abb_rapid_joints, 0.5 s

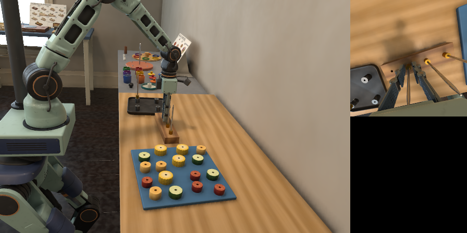R joints -22 29 -2 105 1 46 20, 480 173 57, 0 0 -100, 0 -100 0, 25. Torso joints 344. Base. Camera 278 -940 578, 20 89 -42, 98 -17 9
MoveAbsJ [-22.4,29.4,-1.7,104.6,1.1,45.9,20.2], vmax, fine, tool0;
g_MoveTo 24.7;
Set_torso [344.2];
Set_base [0.0,0.0,0.0];

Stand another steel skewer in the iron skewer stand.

MoveAbsJ [-22.4,28.4,-1.7,104.3,1.1,47.2,20.3], vmax, fine, tool0;
g_MoveTo 9.0;
Set_base [0.0,-0.1,0.0];
